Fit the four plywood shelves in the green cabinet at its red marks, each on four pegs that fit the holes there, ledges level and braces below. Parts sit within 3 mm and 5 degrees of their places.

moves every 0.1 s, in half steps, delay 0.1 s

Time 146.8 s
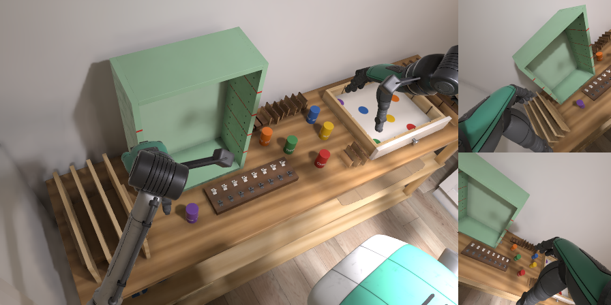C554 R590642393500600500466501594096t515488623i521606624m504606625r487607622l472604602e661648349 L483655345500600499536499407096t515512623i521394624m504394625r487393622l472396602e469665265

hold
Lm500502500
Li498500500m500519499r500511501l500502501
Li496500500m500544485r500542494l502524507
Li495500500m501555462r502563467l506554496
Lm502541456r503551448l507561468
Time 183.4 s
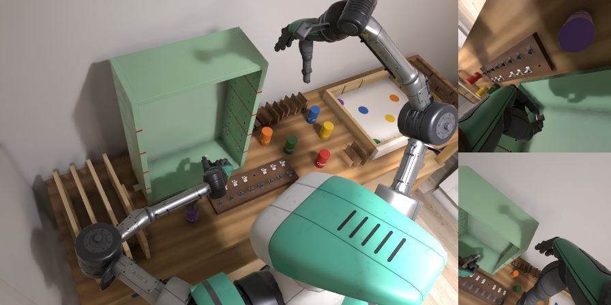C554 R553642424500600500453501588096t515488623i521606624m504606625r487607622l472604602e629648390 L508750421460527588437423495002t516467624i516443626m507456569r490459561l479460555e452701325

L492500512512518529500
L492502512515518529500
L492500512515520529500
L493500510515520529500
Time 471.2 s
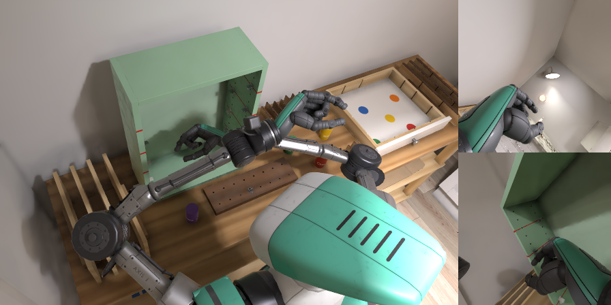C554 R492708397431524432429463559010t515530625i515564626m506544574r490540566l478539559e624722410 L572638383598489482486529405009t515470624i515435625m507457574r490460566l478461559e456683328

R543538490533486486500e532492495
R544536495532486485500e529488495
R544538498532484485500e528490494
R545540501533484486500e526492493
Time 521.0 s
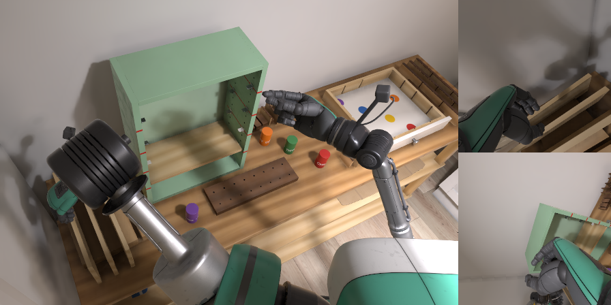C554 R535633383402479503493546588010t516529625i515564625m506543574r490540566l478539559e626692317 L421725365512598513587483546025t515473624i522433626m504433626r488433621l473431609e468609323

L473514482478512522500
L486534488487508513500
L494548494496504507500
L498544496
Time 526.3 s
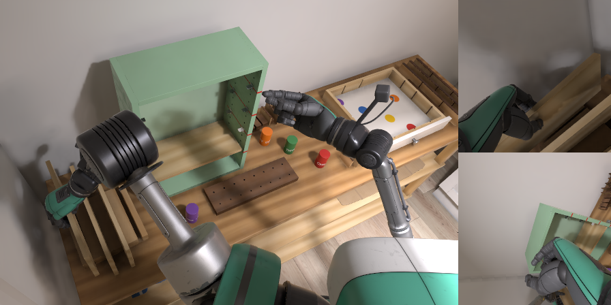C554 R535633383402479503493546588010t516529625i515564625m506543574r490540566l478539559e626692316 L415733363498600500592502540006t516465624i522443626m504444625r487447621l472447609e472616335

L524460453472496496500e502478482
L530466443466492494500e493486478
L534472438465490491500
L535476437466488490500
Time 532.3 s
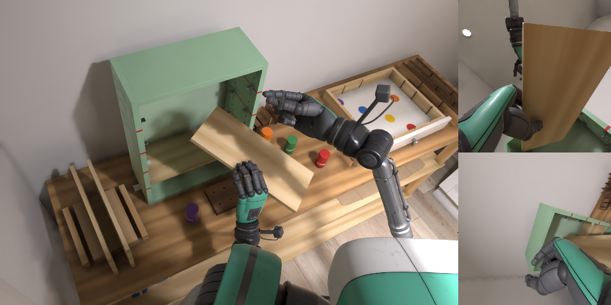C554 R535633383402479503493546588010t516529625i515564625m506543574r490540566l478539559e626692316 L532698383467480592471595510007t514467625i521445625m505445625r487445622l472447609e489716274

L460504481480482480500e521494454
L463508483481486482500e506490466
L466510490484490485500e503492473
L470512506489494491500e504498491
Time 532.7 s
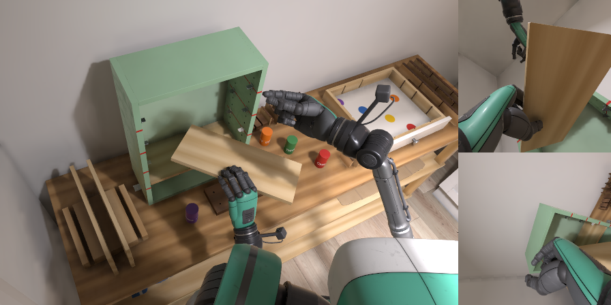C554 R535633383402479503493546588010t516529625i515564625m506543574r490540566l478539559e626692316 L523700379454502589486599491007t514467625i521445625m505445625r487445622l472447609e494715264

L474514521494496494500t501477492i499508497m500504498r501508496e503504507
L483510525
L491504521500500500500
L496500509
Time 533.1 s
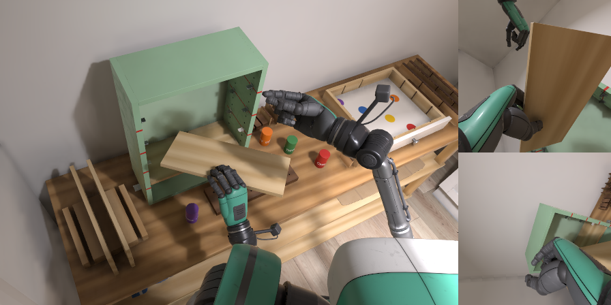C554 R535633383402479503493546588010t516529625i515564625m506543574r490540566l478539559e626692317 L518703382451509587492599485007t514467625i520445625m504445625r487446622l472447609e494715264

L499498502
hold
L501498498503500499500
hold
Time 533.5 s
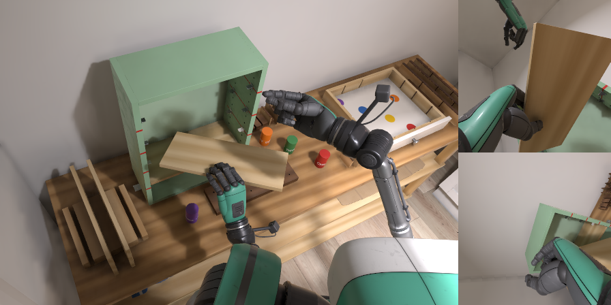C554 R535633383402479503493546588010t516529625i515564625m506543574r490540566l478539559e626692316 L517704384451509587491598485007t514467625i520444625m504445625r487446621l472447609e494716265

hold
L508498503501504498500
L514502507501508498500
L526506512502514497500
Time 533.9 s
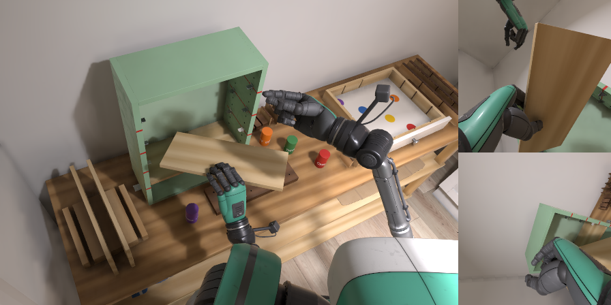C554 R535633383402479503493546588010t516529625i515564625m506543574r490540566l478539559e626692316 L518704384452509588492599486007t514467625i520444625m504445625r487446621l472447609e494716266

L537508517503520495500
L545512523502526494500
L548514525503530492500t502477492i500508497r502506497
L550514526503530492500
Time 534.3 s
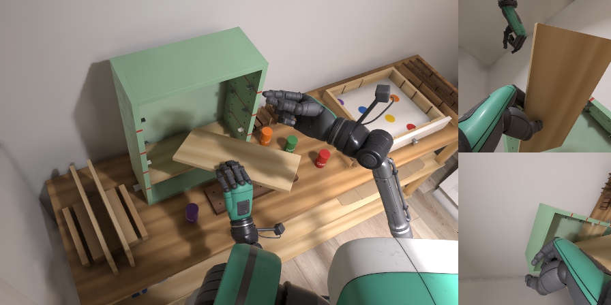C554 R535633383402479503493546588010t516529625i515564625m506543574r490540566l478539559e626692316 L526706388465509593493599488007t514467625i520444625m504445625r487446621l472447609e492717270

L547512526502528494500
L544512524502526494500
L539510521502522494500r500505497
L529504517501514496500
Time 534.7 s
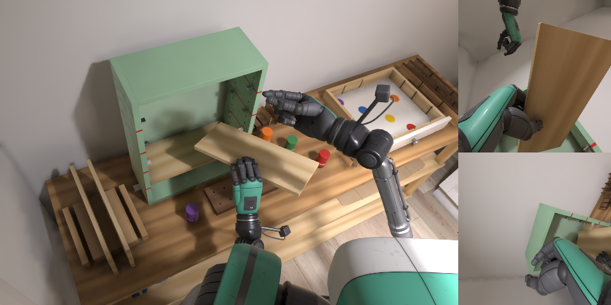C554 R535633383402479504493546588010t516529625i515564625m506543574r490540566l478539559e626692316 L537710394486509599496599490007t515467625i520444625m504445625r489446621l472447609e490717278

L517500514501506498500
L514498512501504498500
L513498509501504498500
L514496504501508498500
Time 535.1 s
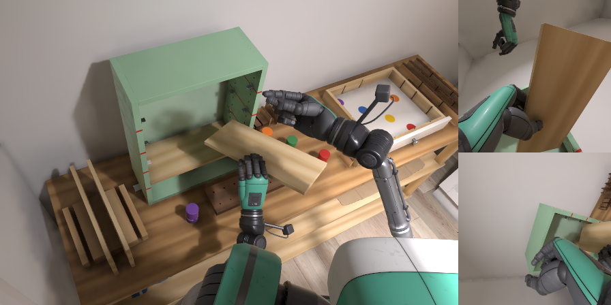C554 R535633383402479503493546588010t516529625i515564625m506543574r490540566l478539559e626692316 L542711397493509599497599490007t515467625i520444625m504445625r488445621l472447609e490718282

L516498501499512497500r501504498
L519498500501514496500
L521498502503516495500
L521496504503516495500
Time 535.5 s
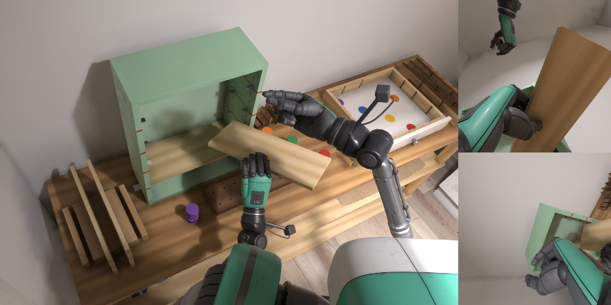C554 R535633383402479503493546588010t516529625i515564625m506543574r490540566l478539559e626692316 L546711398501510600498600490007t514467625i520444625m504445625r489445620l472447609e489718285

L520496506501518496500t504477492r500502499l501502499
L520498506501518496500
L520500506501516496500e485494526
L518500505501516496500
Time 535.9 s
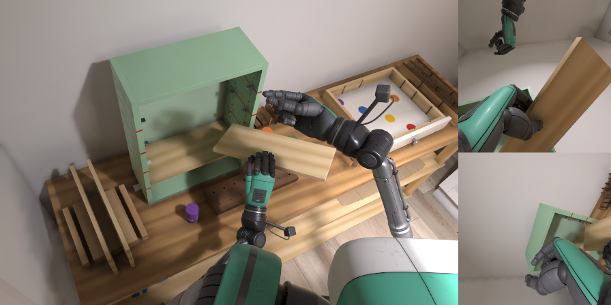C554 R535633383402479503493546588010t516529625i515564625m506543574r490540566l478539559e626692316 L550710399514509599500600491007t515467625i520444625m504445625r489446620l472447609e487717289

L517498507502516497500
L516498505502512497500
L511498505502510497500
hold
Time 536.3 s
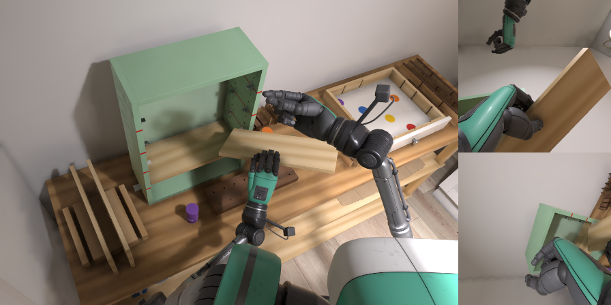C554 R535633383402479503493546588010t516529625i515564625m506543574r490540566l478539559e626692317 L555711401524508597501600492007t516466625i520443625m504445625r489446620l472447609e485716294

hold
hold
L498494489t502477491i500511496r499500500
L491490477500498500500
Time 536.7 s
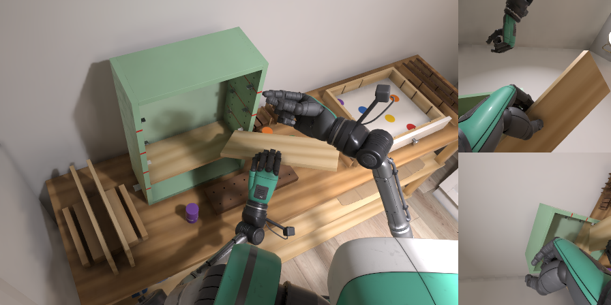C554 R535633383402479503493546588010t516529625i515564625m506543574r490540566l478539559e626692317 L555711401527507596502600492007t516466625i520442626m504445625r489446620l472447609e484716295

L476488467501490503500
L463486466503480507500
L459486471502476508500
L459488478502474508500
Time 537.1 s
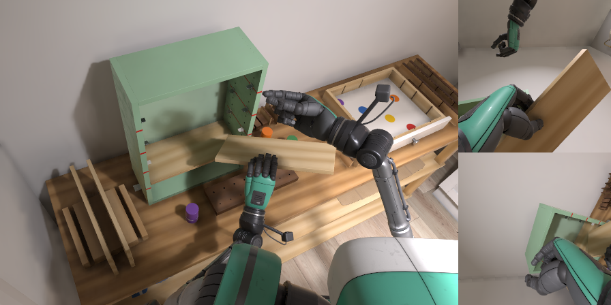C554 R535633383402479503493546588010t516529625i515564625m506543574r490540566l478539559e626692317 L550709395519508598500600492007t516465624i521442626m504444625r488446620l472447609e482715288

L460490481502472508500
L459490482502470508500
L457490481501468510500e513500466
L456490480502468511500
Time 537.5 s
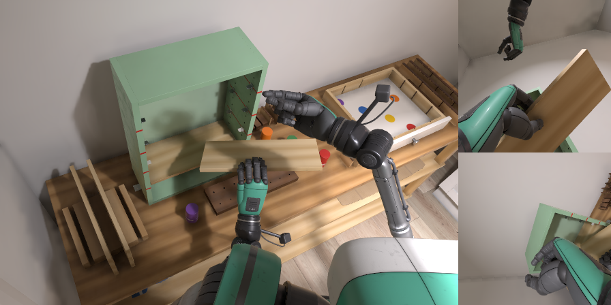C554 R535633383402479503493546588010t516529625i515564625m506543574r490540566l478539559e626692317 L540707391498508600494599492007t516465624i521442626m504444625r487446620l472447609e484715278

L454490479502468511500
L456490480501468510500t500478491i499512495r501501500
L457490481501470510500
L461492484502472511500
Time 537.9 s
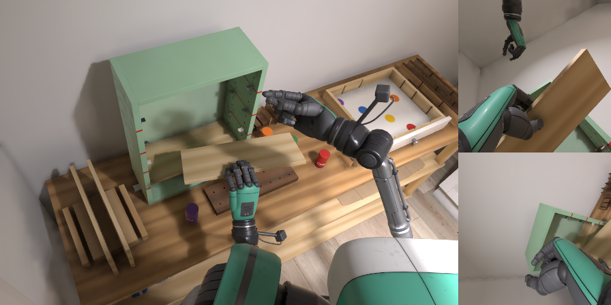C554 R535633383402479503493546588010t516529625i515564625m506543574r490540566l478539559e626692316 L530705387474507596488599490007t516465624i521442626m504444625r488446620l472447609e487715271

L464492486502476508500
L472494488501480506500
L478494490501484506500
L486496493501490506500
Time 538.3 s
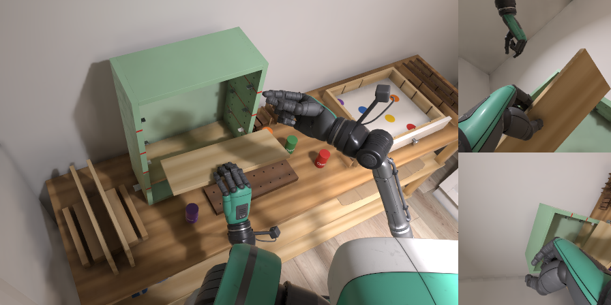C554 R535633383402479503493546588010t516529625i515564625m506543574r490540566l478539559e626692316 L521703383457505590484598487007t516465624i520442626m504444625r488446620l472447609e491715266

L495496497501494503500
L498498499502498501500
hold
hold
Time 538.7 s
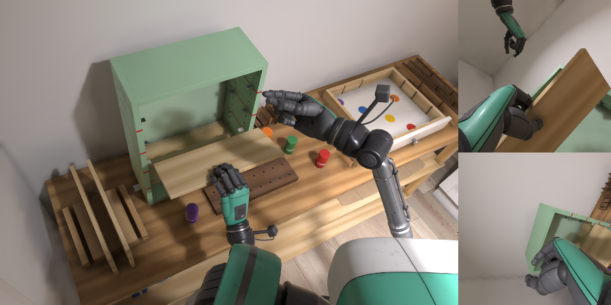C554 R535633383402479503493546588010t516529625i515564625m506543574r490540566l478539559e626692316 L519703382452503588482597486007t516465624i520442626m504444625r488446620l472447609e492715265

L497496505501498503500
L495496511501496506500
L494496513501496506500
L494498513501496506500t499479492i500513495l502501500
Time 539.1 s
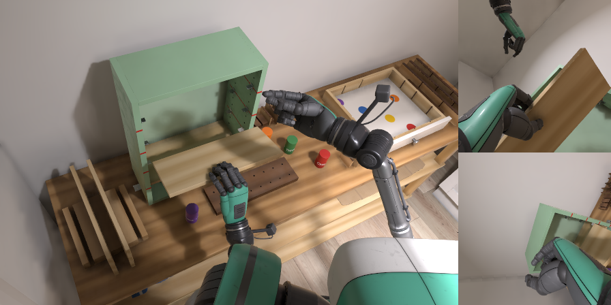C554 R535633383402479503493546588010t516529625i515564625m506543574r490540566l478539559e626692316 L518703384451502587480597486007t516465624i520442626m504444625r488446620l472447609e492715266

L492500516
L488504521
L484508528
L482512534
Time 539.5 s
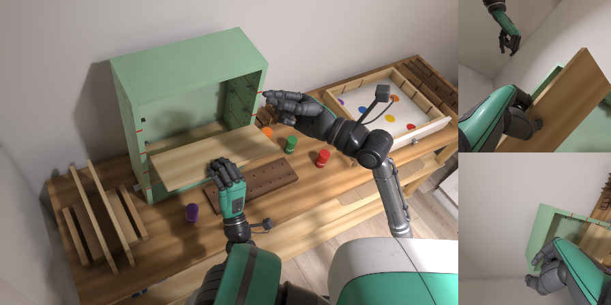C554 R535633383402479503493546588010t516529625i515564625m506543574r490540566l478539559e626692316 L516703388449501586478597486007t516465624i521442626m504444625r488446621l473446610e492716269

L478512541e494508534
L475516546r499500500l501502499e492506541
L472518553e495506544
L470518557e497504548
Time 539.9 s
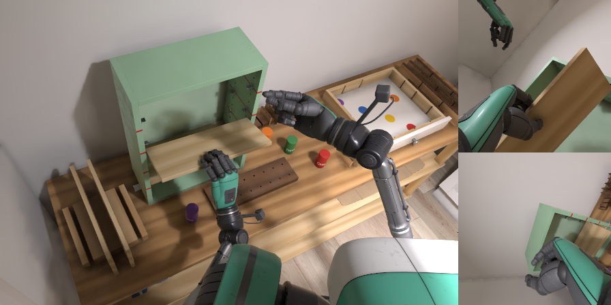C554 R535633383402479504493546588010t516529625i515564625m506543574r490540566l478539559e626692317 L511707396449501586478597486007t516465624i521442626m504444625r488445621l473446610e492718276

L469520558e497504551
L468522560e496502553
L469520558e497500551
L472518553e500500548
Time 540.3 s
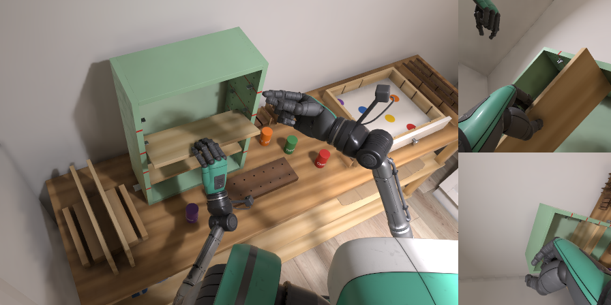C554 R535633383402479504493546588010t516529625i515564625m506543574r490540566l478539559e626692316 L504712409449501586478597486007t516465624i521442626m504444625r487445621l472446609e491719287

L476514544e500498540
L481512536e500498533
L488506526e502496526
L491504518e501498517
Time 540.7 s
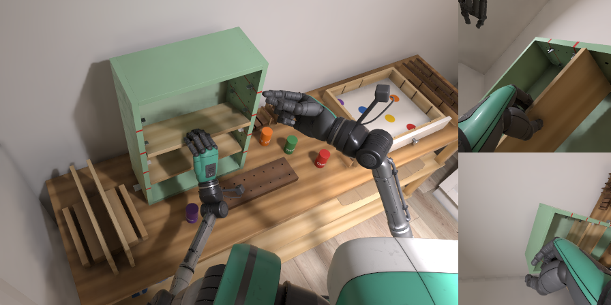C554 R535633383402479503493546588010t516529625i515564625m506543574r490540566l478539559e626692317 L499716420449501586478597486007t516465624i521442626m504444625r487445621l472446609e491718297

Le501498510
L499500502
hold
L501498498
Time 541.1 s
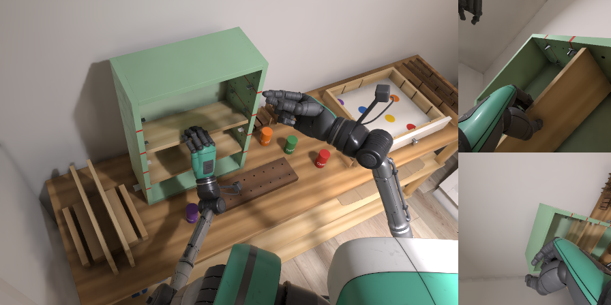C554 R535633383402479503493546588010t516529625i515564625m506543574r490540566l478539559e626692317 L497717422449501586478597486007t516465624i521442626m504444625r487445621l472446609e491718299

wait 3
L501496498
hold
hold
L501498498
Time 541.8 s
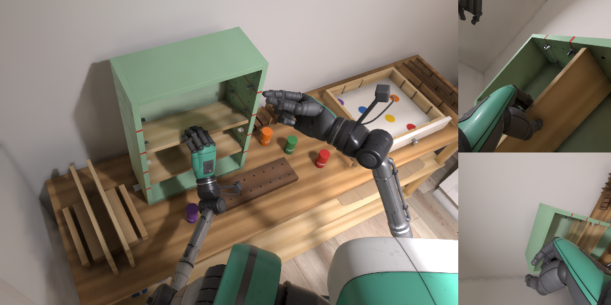C554 R535633383402479503493546588010t516529625i515564625m506543574r490540566l478539559e626692316 L498716422449501586478597486007t516465624i521442626m504444625r487445621l472446609e491718299

hold
L500502500502498497500
L497506501506496492500
L497510501506496492500
L499514502
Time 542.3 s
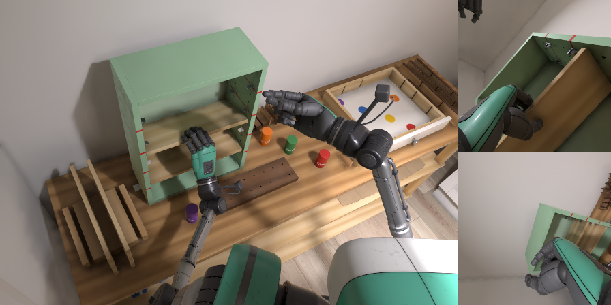C554 R535633383402479503493546588010t516529625i515564625m506543574r490540566l478539559e626692316 L497717422448502585482597487007t516465624i521442626m504444625r487445621l472446609e493719300

L502514501
L501514498
L501514498
L502514497
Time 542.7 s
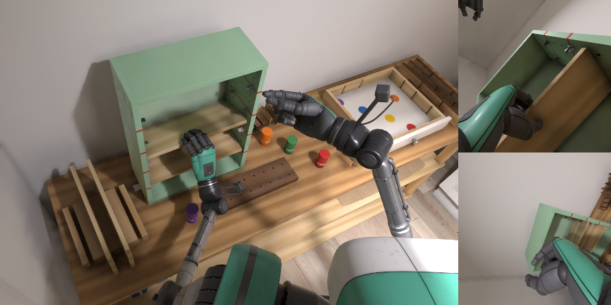C554 R535633383402479503493546588010t516529625i515564625m506543574r490540566l478539559e626692316 L497721423447502585484598488007t516465624i521442626m504444625r487445621l472446609e494719301

L503514495t498479492r501502500
L503516495
L503518495
L503518495
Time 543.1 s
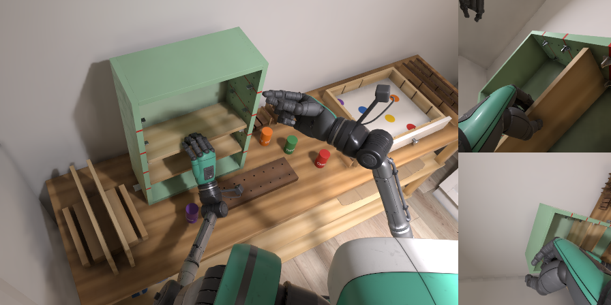C554 R535633383402479503493546588010t516529625i515564625m506543574r490540566l478539559e626692316 L498724422447501585483598488007t515465624i521442625m504444625r488446621l473448609e495719302

L501514496
L498508496498500499500
L495504497m500503499l499499500
L495502497
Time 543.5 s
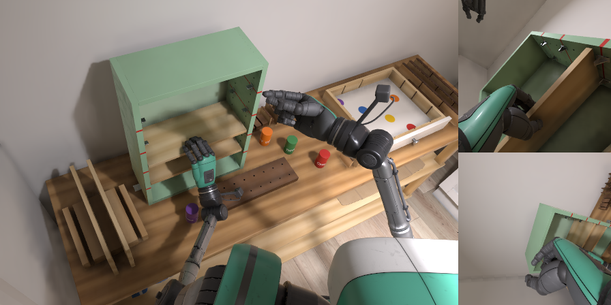C554 R535633383402479503493546588010t516529625i515564625m506543574r490540566l478539559e626692316 L498727421447501585484598488007t515465624i521443625m504445625r488447621l473448609e496719302

L497502498498500503500
L498504499
L498506499498498503500
L500508500498498503500
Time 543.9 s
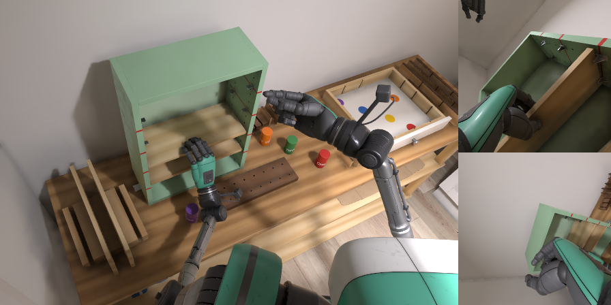C554 R536633383402479503493546588010t516529625i515564625m506543574r490540566l478539559e626692316 L497728421448501585483598488007t515465624i521442625m504445625r488447621l472447609e496719301

L502506501
L501504503497500501500
L499504502
hold
